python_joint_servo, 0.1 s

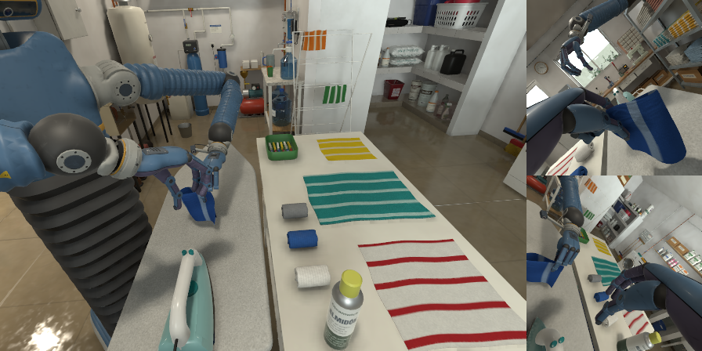R joints 104 34 -99 112 111 -34 -15, 601 100 1181, 2 24 -97, 9 97 24, 37, tips 15 16 144, 23 67 142, 6 68 142, -10 68 138. L joints -12 80 -8 141 73 -18 -3, 454 246 1009, 27 -43 -86, -56 66 -50, 0, tips 16 -30 144, 23 -51 140, 6 -38 65, -9 -36 58. Torso joints 466. Camera 1014 -113 1514, -55 62 -55, 76 65 -3
right.servo_j([1.811, 0.592, -1.734, 1.951, 1.944, -0.592, -0.262])
right.gripper.move(0.037)
right.move_thumb(0.015, 0.016, 0.144)
right.move_index(0.023, 0.067, 0.142)
right.move_middle(0.006, 0.068, 0.142)
right.move_ring(-0.010, 0.068, 0.138)
left.servo_j([-0.216, 1.390, -0.148, 2.453, 1.271, -0.309, -0.048])
left.gripper.move(0.000)
left.move_thumb(0.016, -0.030, 0.144)
left.move_index(0.023, -0.051, 0.140)
left.move_middle(0.006, -0.038, 0.065)
left.move_ring(-0.009, -0.036, 0.058)
torso.move(0.466)

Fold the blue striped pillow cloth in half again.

right.move_thumb(0.015, 0.015, 0.144)
right.move_middle(0.006, 0.067, 0.142)
right.move_ring(-0.010, 0.067, 0.138)
left.servo_j([-0.250, 1.332, -0.087, 2.454, 1.302, -0.369, -0.098])
left.move_thumb(0.017, -0.033, 0.143)
left.move_index(0.021, -0.045, 0.138)
left.move_middle(0.007, -0.037, 0.066)
